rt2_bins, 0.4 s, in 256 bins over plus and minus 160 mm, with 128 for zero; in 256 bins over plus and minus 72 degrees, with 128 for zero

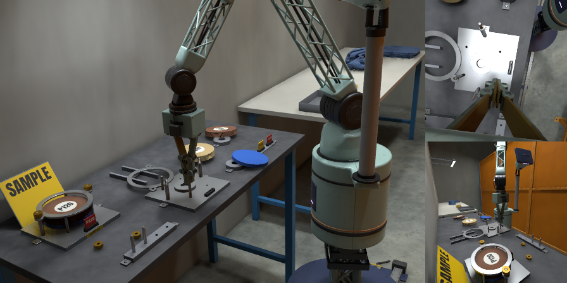R 574 275 942, 0 0 -100, -91 42 0, 0. Base. Camera 256 1657 1619, 15 -92 -36, -99 -14 -6

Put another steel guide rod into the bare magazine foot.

0 128 128 132 128 128 128 255 128 128 128
